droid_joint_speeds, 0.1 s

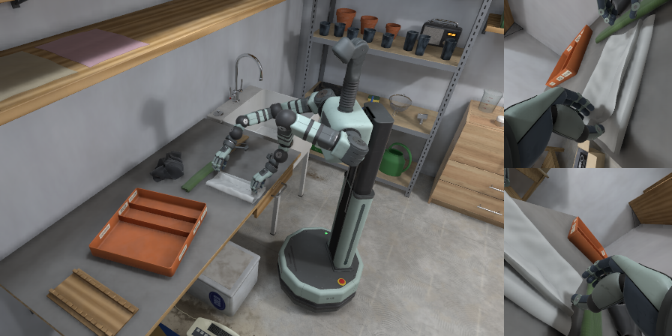R joints 55 35 122 77 39 4 -123, 611 -80 910, 22 27 -94, 58 74 35, 32, tips 12 17 104, 18 61 105, 3 62 105, -11 62 102. L joints 111 -22 42 110 71 18 65, 432 46 882, 9 6 -99, -89 -44 -11, 28, tips 13 -19 105, 18 -60 105, 3 -60 105, -11 -60 102. Torso joints 785. Base. Camera 603 1333 2039, -8 -78 -62, -100 8 3

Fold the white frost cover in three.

[0.14, 0.15, 0.04, 0.27, 0.17, 0.06, 0.25, 0.55, -0.010, -0.030, 0.000, 0.000, 0.030, -0.003, 0.000, 0.013, 0.000, -0.003, 0.024, 0.000, 0.00, -0.01, 0.00, 0.00, 0.00, 0.00, 0.00, 0.64, 0.000, 0.000, 0.000, 0.000, 0.000, 0.000, 0.000, 0.000, 0.000, 0.000, 0.000, 0.000, 0.000, 0.000, 0.000, 0.00]
